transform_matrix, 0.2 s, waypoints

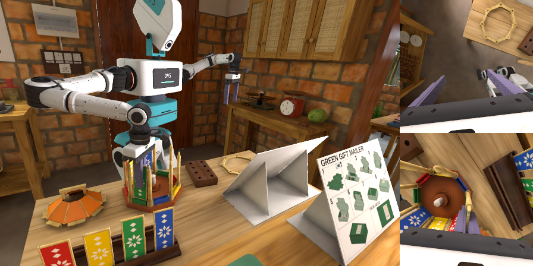R 366 -399 108, -5 -1 -100, 30 -95 0, 4. L 350 375 300, 0 0 -100, 0 -100 0, 128. Base. Camera 849 -808 538, -48 80 -35, 84 53 6
right matrix: 0.953 0.299 -0.045 0.366 0.298 -0.954 -0.015 -0.399 -0.047 0.001 -0.999 0.108; gripper: 0.004
left matrix: 1.000 0.000 0.000 0.350 0.000 -1.000 0.000 0.375 0.000 0.000 -1.000 0.300; gripper: 0.128
base: 0.000 0.000 0.000

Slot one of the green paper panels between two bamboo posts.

right matrix: 0.954 0.299 -0.035 0.369 0.298 -0.954 -0.012 -0.399 -0.038 0.001 -0.999 0.106; gripper: 0.000
